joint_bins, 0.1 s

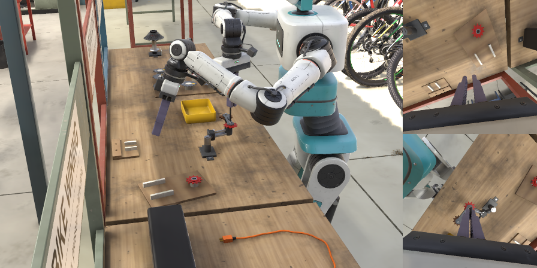R joints 100 -14 -85 84 -81 93 147, 317 151 160, 0 0 -100, 75 66 0, 4. L joints 66 56 -46 97 -117 101 -152, 548 382 164, 33 10 -94, 0 99 10, 16. Torso joints 381. Base. Camera 346 1775 799, 4 -91 -42, -100 -4 -2

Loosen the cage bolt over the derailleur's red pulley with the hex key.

127 128 127 128 127 127 128 1 128 128 128 128 128 128 128 32 128 128 128 128
